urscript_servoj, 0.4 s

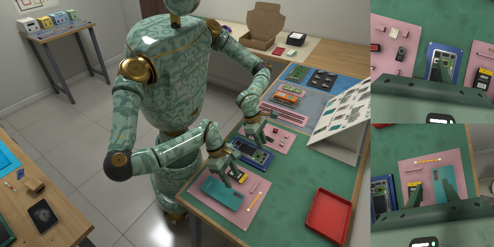R joints 64 54 -76 126 67 -95 -81, 472 -211 79, 50 2 -87, 4 -100 0, 50. L joints 66 20 -82 107 68 -111 -62, 484 37 50, 47 0 -88, 0 -100 0, 26. Torso joints 324. Base. Camera 629 -642 752, -48 57 -67, 79 61 -4
servoj([1.1205, 0.9392, -1.3351, 2.2005, 1.1660, -1.6514, -1.4112]) # right
rq_move(138) # right
servoj([1.1467, 0.3486, -1.4308, 1.8635, 1.1946, -1.9396, -1.0774]) # left
rq_move(195) # left
set_torso([0.324])
set_base([0.000, 0.000, 0.0000])

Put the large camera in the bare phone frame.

servoj([1.1194, 0.9390, -1.3356, 2.1998, 1.1645, -1.6505, -1.4116]) # right
servoj([1.0958, 0.5844, -1.4559, 2.1818, 1.2315, -2.0455, -0.9083]) # left
set_base([0.000, 0.000, -0.0001])
